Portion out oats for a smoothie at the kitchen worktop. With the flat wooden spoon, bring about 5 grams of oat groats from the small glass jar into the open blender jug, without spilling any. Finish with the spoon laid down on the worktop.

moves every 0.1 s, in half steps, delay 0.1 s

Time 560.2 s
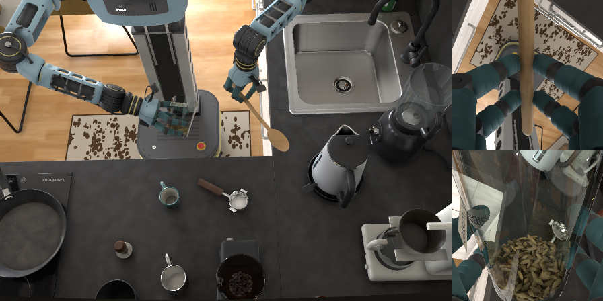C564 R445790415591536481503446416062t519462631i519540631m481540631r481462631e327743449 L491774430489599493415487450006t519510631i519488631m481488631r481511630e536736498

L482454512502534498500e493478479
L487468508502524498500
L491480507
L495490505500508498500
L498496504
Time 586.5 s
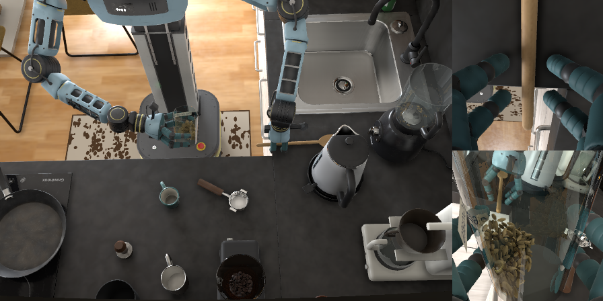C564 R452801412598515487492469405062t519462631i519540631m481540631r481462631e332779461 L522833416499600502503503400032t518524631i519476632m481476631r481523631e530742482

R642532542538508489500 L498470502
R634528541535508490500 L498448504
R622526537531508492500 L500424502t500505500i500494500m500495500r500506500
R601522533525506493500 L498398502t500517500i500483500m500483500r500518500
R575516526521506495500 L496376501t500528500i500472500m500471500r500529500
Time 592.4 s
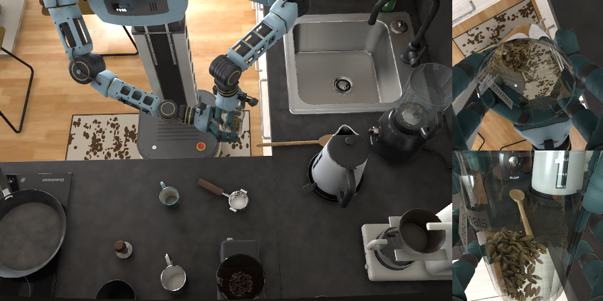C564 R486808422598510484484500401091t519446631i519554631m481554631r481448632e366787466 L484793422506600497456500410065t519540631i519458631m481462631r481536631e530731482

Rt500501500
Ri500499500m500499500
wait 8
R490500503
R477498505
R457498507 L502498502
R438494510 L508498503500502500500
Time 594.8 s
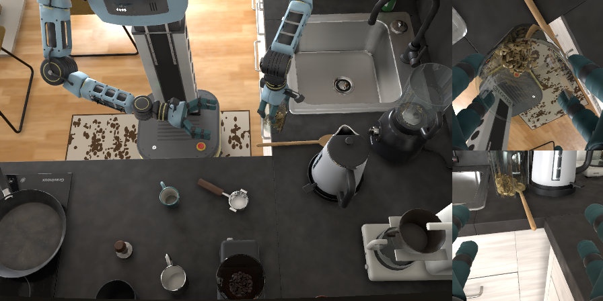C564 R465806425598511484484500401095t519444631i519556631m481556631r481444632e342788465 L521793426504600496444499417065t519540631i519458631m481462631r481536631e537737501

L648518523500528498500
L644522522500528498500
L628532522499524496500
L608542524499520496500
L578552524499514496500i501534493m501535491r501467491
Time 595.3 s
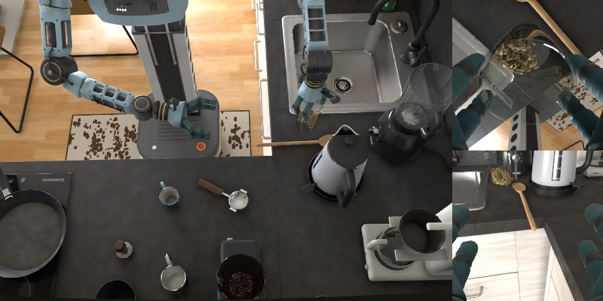C564 R465806425598511484484500401095t519444631i519556631m481556631r481444632e342788465 L548798430503600496430499429065t519540631i519458631m481462631r481536631e538740508

L550558522i501534493m501535491r501467491
L526558517i501534493m501535491r501467491
L512552514500502498500i501534493m501534491r501467491
L505538509i501534493m501534491r501467491
L501526506i501534493m501534491r501467491
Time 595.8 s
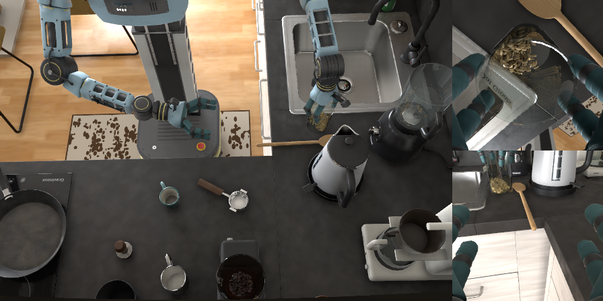C564 R465806425598511484484500401095t519444631i519556631m481556631r481444632e342788465 L557808433504600496427500432065t519540631i519458631m481462631r481536631e538741510

L500514504i501534493m501535491r501467491
L498508504i501534493m501535491r501467491
Li501534493m501534491r501467491
Li501534493m501534491r501467491
Li501534492m501534491r501467490
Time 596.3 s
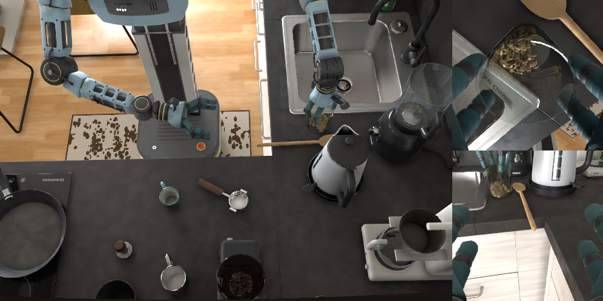C564 R465806425598511484484500401095t519444631i519556631m481556631r481444632e342788465 L557811434504600496426500432065t519540631i519458631m481462631r481536631e538741509

Li501534492m501535491r501467490
Li501534493m501535491r501467491
Li501534493m501534491r501467491
L498500502t499484499i501526496m501526495r501475495
Lt500495500i500509500m500509499r500491499
Lt500501500i500499500m500499500r500501500
Lt500503500i500497500m500497500r500503500
Lt500505500i500495500m500495500r500505500
Lt500514500i500485500m500484500r500518500
Lt500514500i500484499r500518499
Lt500508500i500492500m500490500r500512500
Lt500501500i500500499r500504500
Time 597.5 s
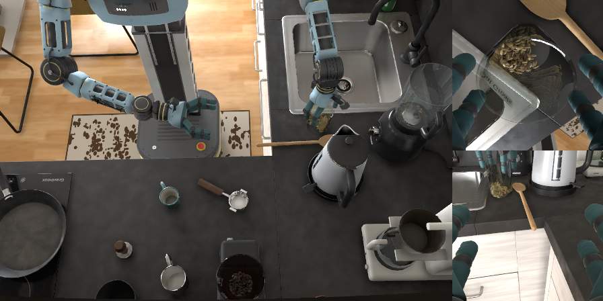C564 R465806425598511484484500401095t519444631i519556631m481556631r481444632e342788465 L557811434504600496426500432091t519553631i519445632m481449631r481551632e538741509

hold
Li500503500r500499500
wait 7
L498498502
L498492502
L498482502
L496464503
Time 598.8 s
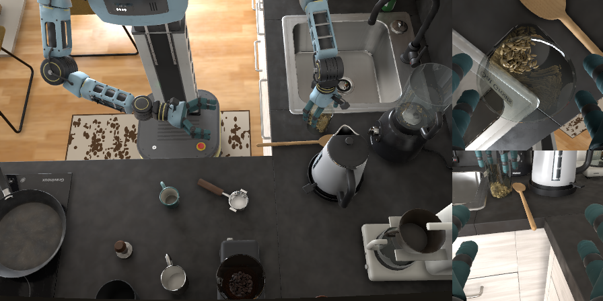C564 R465806425598511484484500401095t519444631i519556631m481556631r481444632e342788465 L557811434504600496426500432092t519554631i519446631m481446631r481554631e538741509

L496446503
L498422504
L498404504
L498396504
L498400504
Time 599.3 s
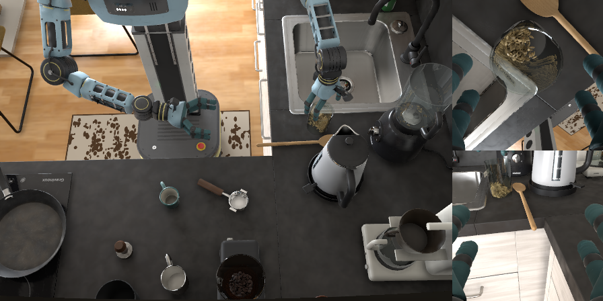C564 R465806425598511484484500401095t519444631i519556631m481556631r481444632e342788465 L557798434504600495426500432092t519554631i519446631m481446631r481554631e538741511

L498416504
L498438504
L500462504
hold
hold
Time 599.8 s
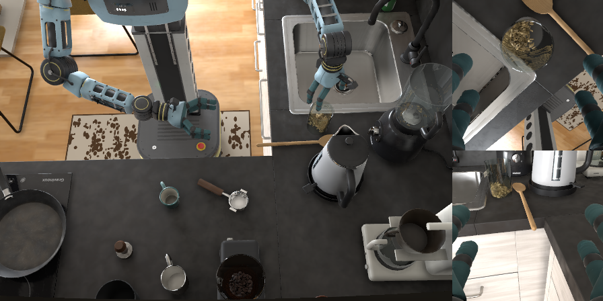C564 R465806425598511484484500401095t519444631i519556631m481556631r481444632e342788465 L557784434504600496426500432092t519554631i519446631m481446631r481554631e538739511

hold
hold
hold
hold
hold
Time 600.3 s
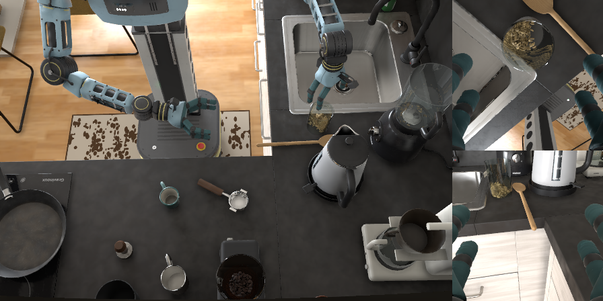C564 R465806425598511484484500401095t519444631i519556631m481556631r481444632e342788465 L557784434504600496426500432092t519554631i519446631m481446631r481554631e538739511

hold
hold
hold
hold
hold
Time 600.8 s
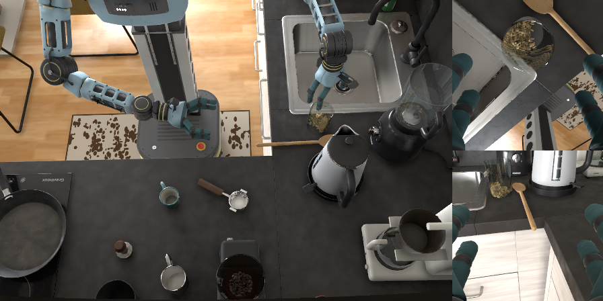C564 R465806425598511484484500401095t519444631i519556631m481556631r481444632e342788465 L557784434504600496426500432092t519554631i519446631m481446631r481554631e538739511

done
